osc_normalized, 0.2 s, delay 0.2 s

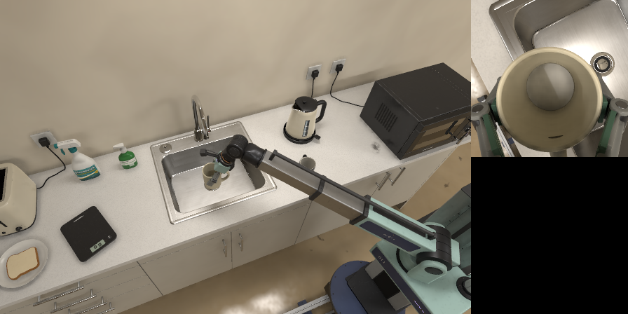R 680 -650 192, 44 -24 -87, -49 -87 -1, 77. Base. Camera 905 50 1246, -27 -55 -79, -90 44 0

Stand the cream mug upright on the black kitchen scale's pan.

[0.000, 0.000, 0.000, 0.000, 0.000, 0.000, -0.40, 0.385, -0.029, -0.003]
